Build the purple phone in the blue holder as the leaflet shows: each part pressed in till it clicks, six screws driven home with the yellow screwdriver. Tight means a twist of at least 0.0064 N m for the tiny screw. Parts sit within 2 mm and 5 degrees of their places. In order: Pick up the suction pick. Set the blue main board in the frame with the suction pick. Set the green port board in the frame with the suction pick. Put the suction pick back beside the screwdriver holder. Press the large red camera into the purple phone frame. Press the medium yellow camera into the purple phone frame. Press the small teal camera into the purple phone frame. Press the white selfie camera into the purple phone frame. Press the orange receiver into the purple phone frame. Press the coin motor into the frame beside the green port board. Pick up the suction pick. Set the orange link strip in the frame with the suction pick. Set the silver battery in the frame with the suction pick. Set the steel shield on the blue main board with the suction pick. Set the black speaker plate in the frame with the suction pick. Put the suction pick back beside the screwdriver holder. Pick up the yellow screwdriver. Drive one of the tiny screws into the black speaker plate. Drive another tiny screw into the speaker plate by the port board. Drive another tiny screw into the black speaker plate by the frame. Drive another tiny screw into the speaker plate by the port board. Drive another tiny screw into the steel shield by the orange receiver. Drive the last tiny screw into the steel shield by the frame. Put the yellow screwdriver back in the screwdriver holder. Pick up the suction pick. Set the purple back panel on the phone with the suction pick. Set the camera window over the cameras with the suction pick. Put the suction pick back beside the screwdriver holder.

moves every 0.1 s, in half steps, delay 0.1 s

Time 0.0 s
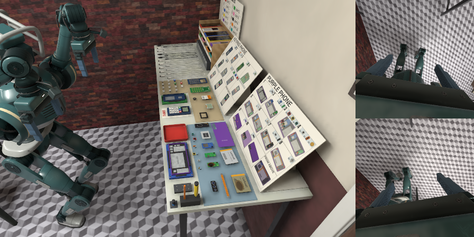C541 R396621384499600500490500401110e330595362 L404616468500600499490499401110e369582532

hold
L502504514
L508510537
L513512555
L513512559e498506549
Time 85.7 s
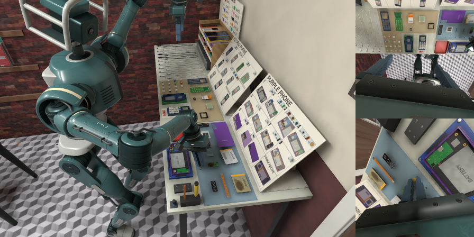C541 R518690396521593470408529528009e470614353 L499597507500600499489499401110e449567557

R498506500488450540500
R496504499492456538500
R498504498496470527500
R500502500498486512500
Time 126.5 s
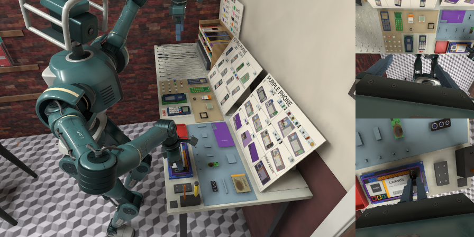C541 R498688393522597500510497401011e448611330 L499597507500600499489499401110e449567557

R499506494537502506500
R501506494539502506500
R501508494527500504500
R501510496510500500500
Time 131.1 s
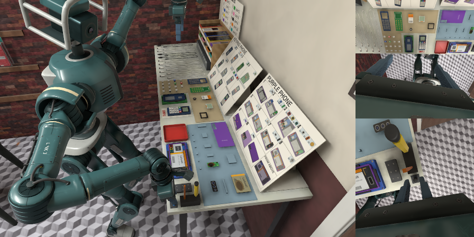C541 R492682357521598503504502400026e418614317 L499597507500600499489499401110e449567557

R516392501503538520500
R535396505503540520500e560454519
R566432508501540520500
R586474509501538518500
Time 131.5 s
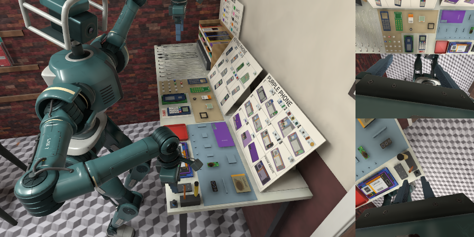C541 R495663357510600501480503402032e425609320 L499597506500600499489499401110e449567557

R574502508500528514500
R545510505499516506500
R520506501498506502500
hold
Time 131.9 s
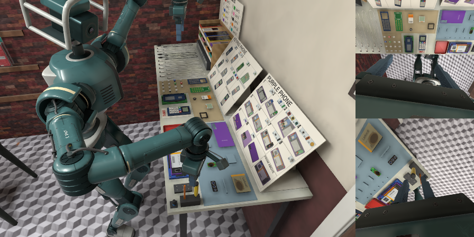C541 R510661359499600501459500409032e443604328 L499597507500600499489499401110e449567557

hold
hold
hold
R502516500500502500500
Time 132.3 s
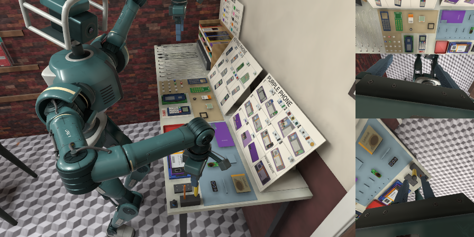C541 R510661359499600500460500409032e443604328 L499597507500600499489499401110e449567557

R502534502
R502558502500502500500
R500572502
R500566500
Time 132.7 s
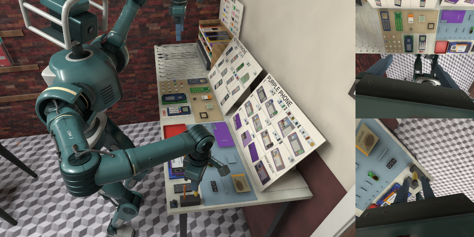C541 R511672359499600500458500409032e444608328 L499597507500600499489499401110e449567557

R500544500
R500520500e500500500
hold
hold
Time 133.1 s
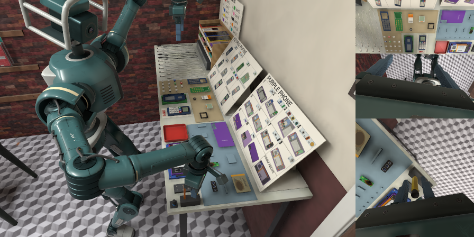C541 R511678359499600500458500409032e444610328 L499597507500600499489499401110e449566557

R500500500500500500468
hold
hold
hold
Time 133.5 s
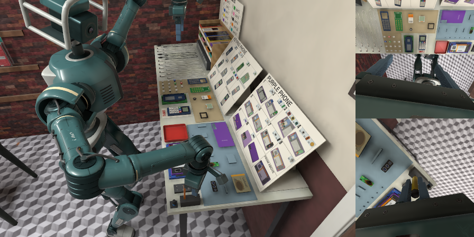C541 R511678359499600500458500409014e444610328 L499597507500600499489499401110e449567557

hold
hold
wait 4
R500480500
R500460500
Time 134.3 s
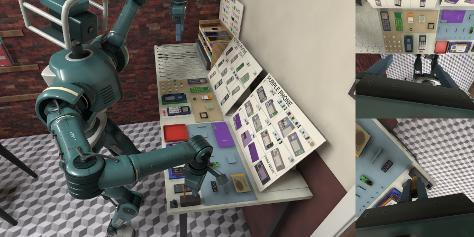C541 R511676359499600500458500409013e444609328 L499597506500600499489499401110e449567557

R500450500
R498452502500498500500
R490470512500488500500
R476492526500474500500
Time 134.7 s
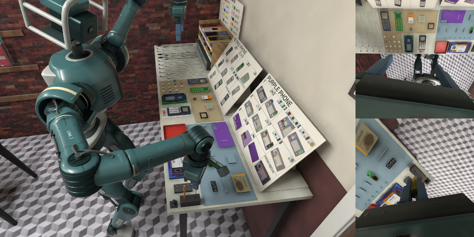C541 R510667360499600500461500408013e443606328 L499597507500600499489499401110e449567557

R459510547500462500500
R448520557500454500500
R459530545500454502500
R479534524500460502500
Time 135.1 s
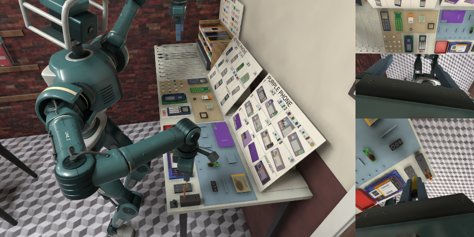C541 R501671370500600500491500400013e441608326 L499597507500600499489499401110e449567557

R493522507502478502500e500502500
R498508500502492500500
hold
hold
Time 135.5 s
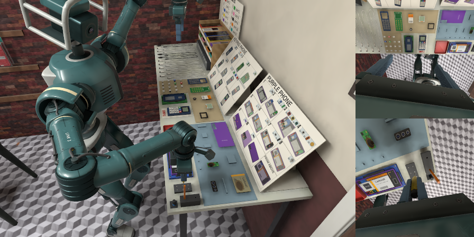C541 R500674371499600501502501400013e441608326 L499597507500600499489499401110e449567557

hold
R498508500
R496514501
R498514500
R500510500
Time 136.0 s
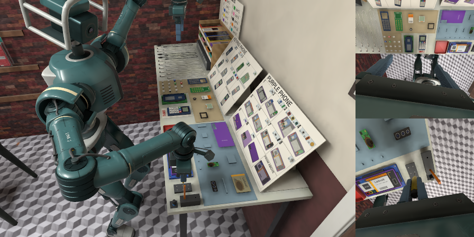C541 R500675371499600501502501400013e441609326 L499597507500600499489499401110e449567557

R500506500
R500506500
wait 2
R500502500
R500498500
R500492500
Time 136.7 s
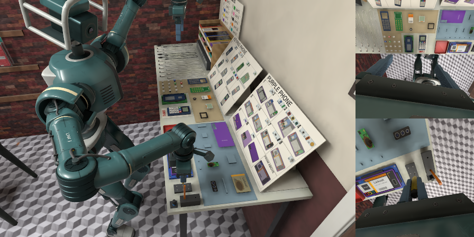C541 R500676371499600501502501400013e441609326 L499597507500600499489499401110e449567557

R500484502
R497478507500492500500
R493476517500482500500
R481480544500468500500
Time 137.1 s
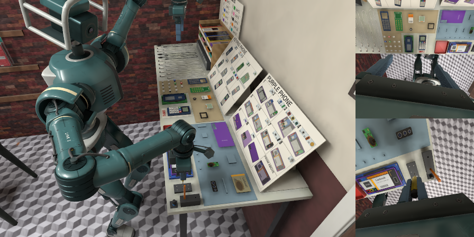C541 R499673372499600501506501400013e441608326 L499597507500600499489499401110e449567557

R471484571500458500500
R463492587500452500500e529486520
R463502583500450500500e534486525
R471508561500454500500
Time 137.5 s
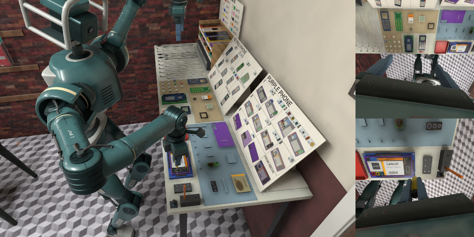C541 R492670389500600500540500409013e447605330 L499597507500600499489499401110e449567557

R484510537500460500500
R495508517502476500500
hold
hold
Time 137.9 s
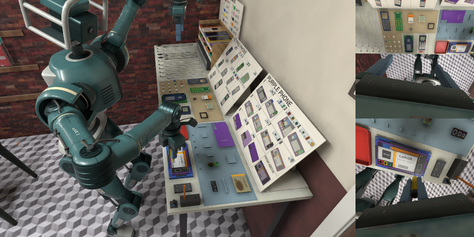C541 R490672394500600500557500418013e449606332 L499597507500600499489499401110e449567557

hold
hold
hold
R498502498
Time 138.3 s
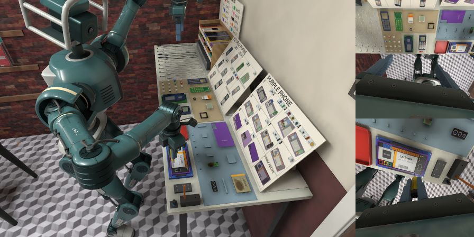C541 R490672394500600501557501418013e449606332 L499597507500600499489499401110e449567557

R497506496
R498508498
R498506500
R500506500
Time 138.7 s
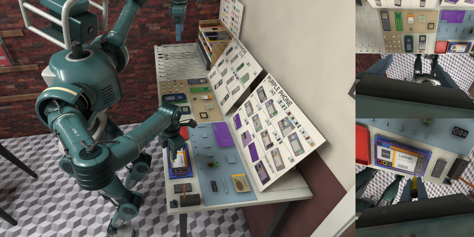C541 R489673393500600501557501418013e449606331 L499597506500600499489499401110e449567557

R500506500
R500504500
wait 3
R500506500
R500508500500508500500
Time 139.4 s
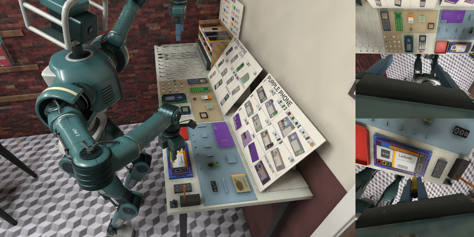C541 R489673393500600500557500418013e449607331 L499597507500600499489499401110e449567557

R500508500500546500500
R500508500500590502500
R500508500500610502500e502498502
R500508500500614500500e503494504
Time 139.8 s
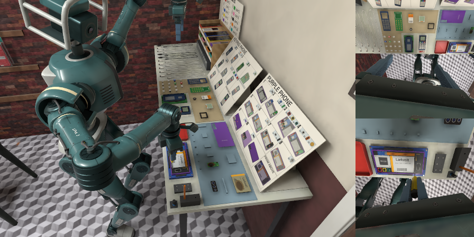C541 R489674393500600500518500402013e449606332 L499597507500600499489499401110e449567557

R500508500500616500500e500496500
R500508500502614500500
R500508500502616500500
R500508500500618500500e500498500
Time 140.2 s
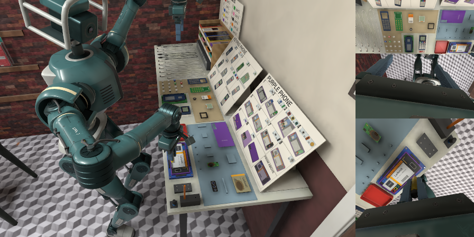C541 R489674393500600500448500415013e449606332 L499597507500600499489499401110e449567557

R500508500500616500500e500498500
R500508500500618500500e500496500
R500508500502616500500e500498502
R500508500502616500500e500498502
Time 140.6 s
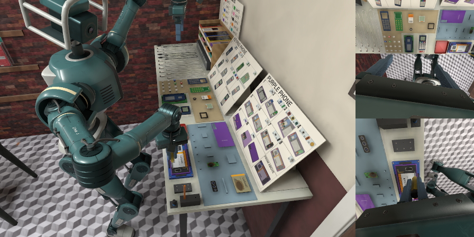C541 R489674393500600500400500494013e449604332 L499597507500600499489499401110e449567557

R500508500500616500500
R500508500500614500500
R502508500502616500500e500496502
R502508500502616500500
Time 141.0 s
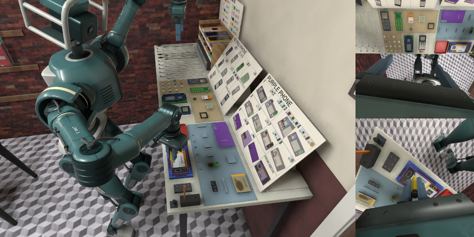C541 R489674393500600500422500562013e449604332 L499597507500600499489499401110e449567557

R500508500500616500500
R500508500500616500500
R502508500500616500500e500496500
R502508500500616500500e503494504
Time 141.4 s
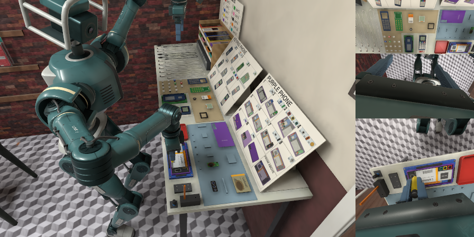C541 R489674393500600501504499600013e449603332 L499597507500600499489499401110e449567557

R502508500500616500500e503496504
R500508500500618500500e500498500
R500508500500618500500e500498500
R502508500500616500500e500496500
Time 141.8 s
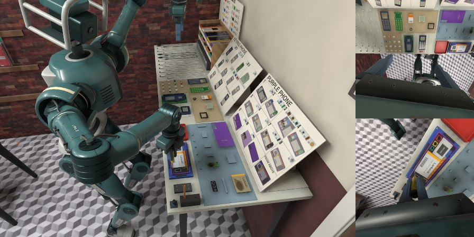C541 R489674394500600500578500563013e449602333 L499597507500600499489499401110e449567557

R502508500500616500500e500496500
R502506500500610500500e500496500
R500502500500570500500
R500496500500520500500
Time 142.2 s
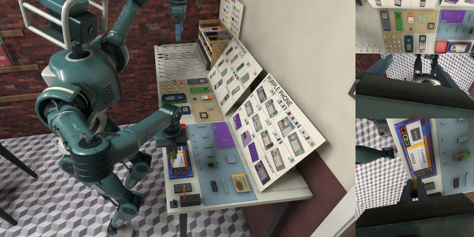C541 R489674394499600500600501497013e449601333 L499597507500600499489499401110e449567557

R500494500500458500500
R500494500500410500500
R500498500500388500500
R500500500500384500500e497500496
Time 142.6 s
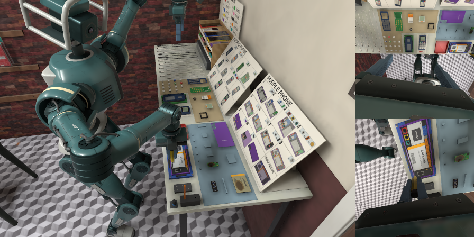C541 R489673394499600500598500518013e449601333 L499597507500600499489499401110e449567557

R500500500500384498500
R500500500500384498500
R500500500500386500500
R500500500500382500500e500504500
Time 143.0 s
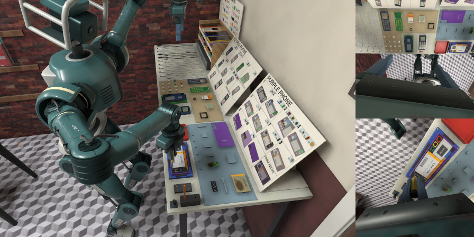C541 R489673393500600500542500591013e449603332 L499597507500600499489499401110e449567557

R500500500500382500500
R500500500500384500500
R500502500500384500500e500504498
R502500500500384500500
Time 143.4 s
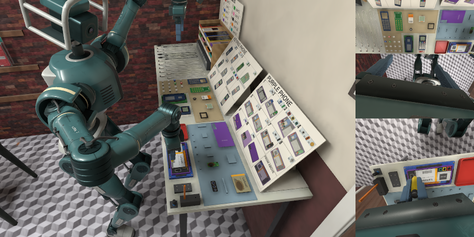C541 R489673394500600501469499595013e449604332 L499597507500600499489499401110e449567557

R500500500500382500500
R500500500500384500500
R500500500500386500500e500500500
R500500500500384500500
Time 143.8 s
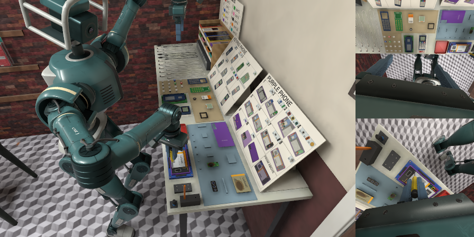C541 R489673393500600501408500539013e449605332 L499597507500600499489499401110e449567557

R500500500500384500500
R500500500500384500500
R500500500500384500500e500500500
R500500500500384500500
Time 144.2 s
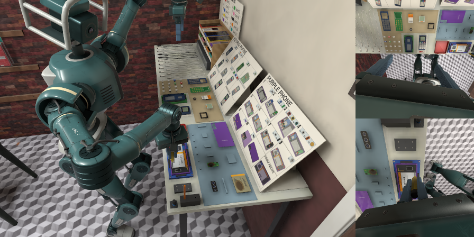C541 R489673393500600501415500447013e449606332 L499597507500600499489499401110e449567557

R500500500500384500500
R500502500500384500500
R500502500500384500500e500502498
R500502500500382500500
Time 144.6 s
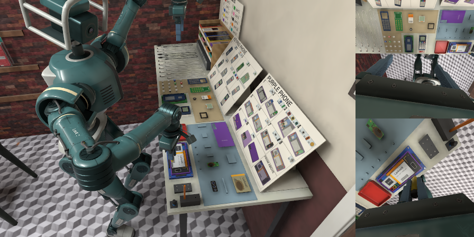C541 R489673393500600501473500404013e449607331 L499597507500600499489499401110e449567557

R500502500500384500500
R500504500500392500500e500500500
R500502500500430498500
R500502500
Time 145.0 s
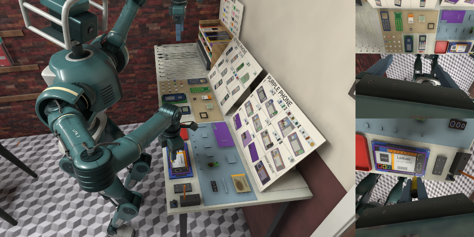C541 R489673393499600501559501420013e449607331 L499597507500600499489499401110e449567557

R500506500500496500500
R500508500
R500508500
hold
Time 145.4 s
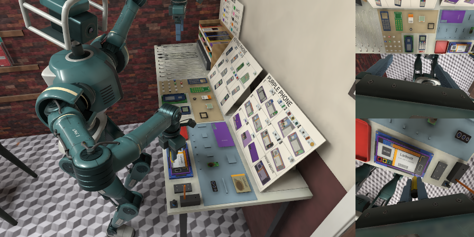C541 R489674394500600501563500423013e449607331 L499597507500600499489499401110e449567557

hold
hold
hold
hold
hold
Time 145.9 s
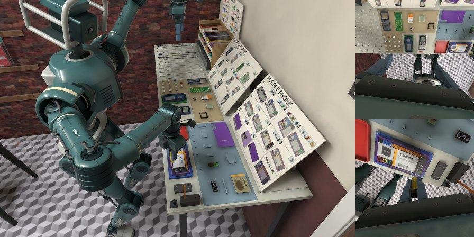C541 R490674394500600500563500423013e449607331 L499597507500600499489499401110e449567557

hold
hold
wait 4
R500508500500508500500
R500508500500548500500
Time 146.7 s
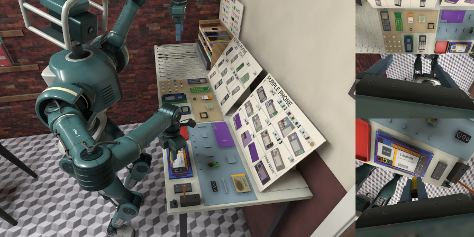C541 R489674394500600500562500421013e449607331 L499597507500600499489499401110e449567557

R500508500500590500500
R500508498500612500500
R500508500500618500500e500496500
R500508500500620500500e500494500
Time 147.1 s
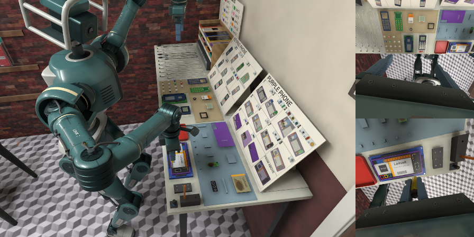C541 R490674393500600500504500400013e449608331 L499597507500600499489499401110e449567557

R500508500500618500500e500500498
R500508500502616500500e500502500
R500508500502618500500e498496498
R500508500502618500500
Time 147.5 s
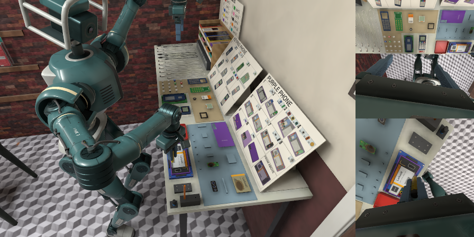C541 R489674393500600500421500439013e449606332 L499597507500600499489499401110e449567557

R500508500500620500500
R500508500500616500500
R500508500502616500500e500498502
R500508500502620500500e498494500
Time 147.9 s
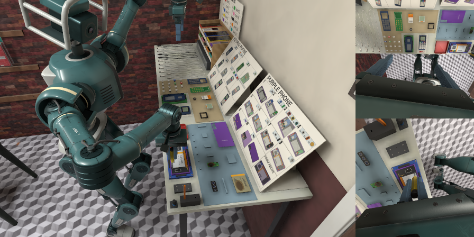C541 R489674393499600500402499520013e449606332 L499597507500600499489499401110e449567557

R500508502500620500500
R500508502500618500500
R500508500500618500500
R500508500502620500500e498498498
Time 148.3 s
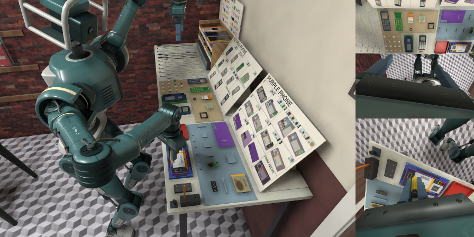C541 R489674393499600500442500581013e449605332 L499597507500600499489499401110e449567557

R502508500502618500500e500494502
R502508500500618500500e500496500
R502508500500620500500e500498500
R500508500500618498500e500496502
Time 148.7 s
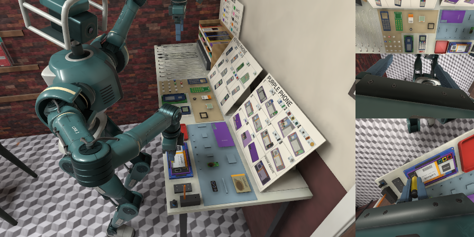C541 R489674393499600501533499594013e449604332 L499597507500600499489499401110e449567557

R500508500500618498500
R502508500500618500500
R502508500500620502500
R502508500500618500500e502498502
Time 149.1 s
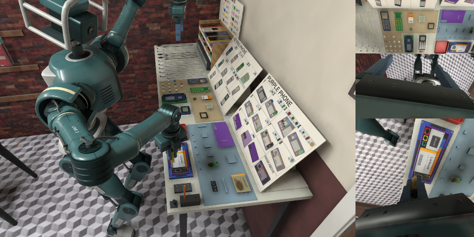C541 R489674394500600501593500536013e449603332 L499597507500600499489499401110e449567557

R500506500500608500500e500492502
R500502500500572500500
R500496500500520500500
R500494500500458500500
